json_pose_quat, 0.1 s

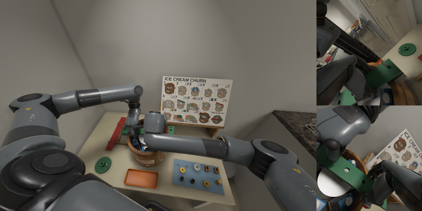R 450 158 250, 5 -15 -99, 96 27 0, 48, tips 17 14 124, 26 78 125, 6 78 125, -14 42 56. L 406 297 226, 3 -15 -99, 96 28 -2, 48, tips 17 -11 123, 26 -76 125, 6 -76 125, -14 -43 56. Base. Camera 127 33 746, 68 29 -67, 39 -92 0
{"right": {"position": [0.450, 0.158, 0.250], "rotation": [0.066, 0.600, 0.796, -0.047], "gripper": 0.048, "thumb": [0.017, 0.014, 0.124], "index": [0.026, 0.078, 0.125], "middle": [0.006, 0.078, 0.125], "ring": [-0.014, 0.042, 0.056]}, "left": {"position": [0.406, 0.297, 0.226], "rotation": [0.057, 0.597, 0.798, -0.053], "gripper": 0.048, "thumb": [0.017, -0.011, 0.123], "index": [0.026, -0.076, 0.125], "middle": [0.006, -0.076, 0.125], "ring": [-0.014, -0.043, 0.056]}, "base": [0.000, 0.000, 0.000]}

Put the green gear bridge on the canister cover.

{"right": {"position": [0.451, 0.157, 0.253], "rotation": [0.055, 0.599, 0.798, -0.039], "gripper": 0.033, "thumb": [0.019, 0.041, 0.118], "index": [0.025, 0.064, 0.123], "middle": [0.006, 0.064, 0.122], "ring": [-0.013, 0.042, 0.056]}, "left": {"position": [0.407, 0.296, 0.232], "rotation": [0.050, 0.594, 0.801, -0.049], "gripper": 0.033, "thumb": [0.019, -0.038, 0.119], "index": [0.025, -0.061, 0.122], "middle": [0.006, -0.061, 0.121], "ring": [-0.013, -0.043, 0.056]}}
